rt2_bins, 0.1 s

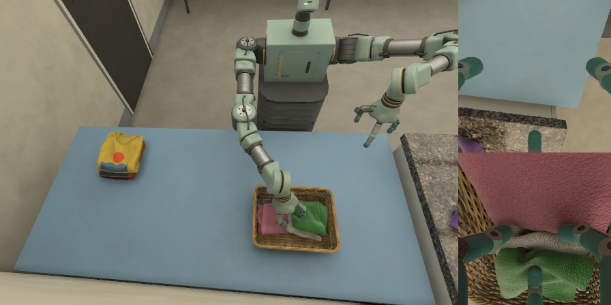R 708 -29 863, 19 27 -94, -86 51 -3, 56, tips 0 -36 147, 31 18 146, -32 19 147. L 424 260 1044, 7 0 -100, -82 -57 -6, 120, tips 0 68 146, 59 -34 146, -59 -34 146. Base. Camera 980 -180 1835, -49 -9 -87, -7 100 -7

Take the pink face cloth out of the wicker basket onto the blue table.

0 127 129 132 127 128 128 155 128 128 128 128 128 128 128 128 128 128 128 128 128 128 128 39 128 128 128 128 128 128 128 128 128 128 128 128
